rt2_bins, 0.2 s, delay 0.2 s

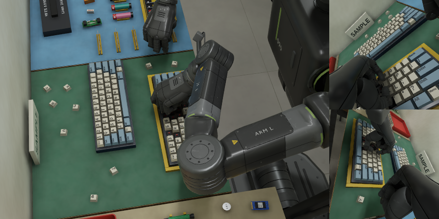R 350 -194 74, 0 0 -100, 50 87 0, 0, tips 21 44 80, 17 48 124, 6 44 74, -10 41 66, -23 39 60. L 363 -29 26, 0 0 -100, -100 2 0, 6, tips 17 -31 107, 18 -61 108, 7 -43 72, -10 -41 64, -21 -40 58. Base. Camera 499 738 1115, -9 -57 -82, -99 17 -1

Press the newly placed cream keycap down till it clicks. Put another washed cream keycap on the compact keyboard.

0 128 128 128 128 128 128 255 128 128 128 128 128 128 128 128 128 128 128 128 128 128 128 130 128 134 128 128 128 231 128 128 128 128 128 128 128 128 129 128 128 128 128 128 128 128 128 128
